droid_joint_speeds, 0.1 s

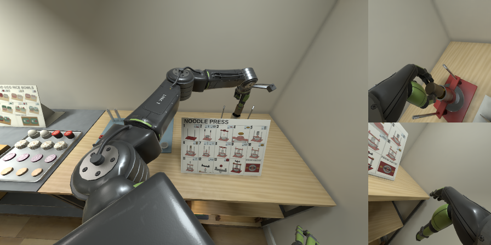R joints 26 47 -90 129 -47 -85 96, 368 -134 72, 58 0 -81, 81 -2 58, 96, tips 15 -12 123, 21 106 124, 4 106 125, -13 107 122, -28 104 102. L joints 97 35 -103 59 70 -61 53, 691 318 243, -1 0 -100, -93 -37 0, 29, tips 15 -24 124, 24 -68 125, 6 -68 125, -10 -42 59, -21 -40 54. Torso joints 453. Base. Head 51 43. Camera 76 66 648, 46 57 -68, 78 -63 0

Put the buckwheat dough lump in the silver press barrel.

[0.00, 0.00, 0.00, 0.00, 0.00, 0.00, 0.00, 0.00, 0.000, 0.000, 0.000, 0.000, 0.000, 0.000, 0.000, 0.000, 0.000, 0.000, 0.000, 0.000, 0.000, 0.000, 0.000, -0.01, -0.01, 0.00, -0.02, 0.00, 0.02, -0.01, 0.85, 0.000, 0.000, 0.000, 0.000, 0.000, 0.000, 0.000, 0.000, 0.000, 0.000, 0.000, 0.000, 0.000, 0.000, 0.000, 0.000, 0.000, 0.000, 0.00, 0.00, 0.00]
